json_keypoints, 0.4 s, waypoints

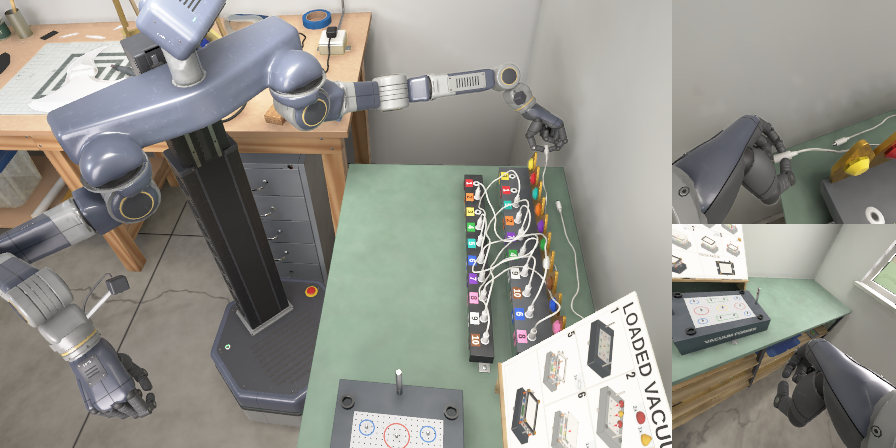R 442 -350 259, 5 26 -97, 98 -17 0, 0, tips 18 36 106, 18 57 108, 6 44 75, -10 40 66, -22 39 60. L 377 766 78, 36 -25 -90, -68 -73 -7, 2, tips 18 -34 106, 19 -57 107, 6 -45 62, -10 -42 56, -22 -41 51. Base. Camera 947 -233 1032, -58 32 -74, 59 80 -11
{"right": {"points": [436.8, -381.1, 374.5, 432.5, -348.6, 258.7, 452.2, -352.0, 258.7], "thumb": [17.8, 36.3, 106.0], "index": [18.4, 57.1, 107.9], "middle": [6.4, 43.6, 74.5], "ring": [-9.9, 40.0, 65.7], "little": [-21.5, 39.2, 59.9]}, "left": {"points": [333.7, 796.1, 186.4, 369.1, 758.3, 77.7, 383.9, 774.0, 79.1], "thumb": [18.4, -34.3, 105.8], "index": [18.6, -56.7, 107.1], "middle": [6.4, -45.3, 62.5], "ring": [-10.4, -42.4, 56.1], "little": [-22.0, -41.5, 51.4]}, "base": [0.0, 0.0, 0.000]}

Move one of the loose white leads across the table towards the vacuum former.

{"right": {"points": [436.8, -381.4, 374.5, 432.4, -348.8, 258.6, 452.1, -352.2, 258.6], "index": [17.9, 57.0, 107.9], "middle": [6.8, 43.2, 74.1], "ring": [-10.0, 40.0, 65.1], "little": [-21.3, 39.2, 60.1]}, "left": {"points": [312.0, 780.1, 317.9, 377.1, 752.6, 220.4, 391.0, 764.5, 228.4], "thumb": [18.1, -36.6, 103.8], "index": [19.8, -52.9, 105.0], "middle": [6.4, -45.3, 62.4], "ring": [-10.6, -42.6, 55.8], "little": [-21.3, -40.7, 52.0]}}
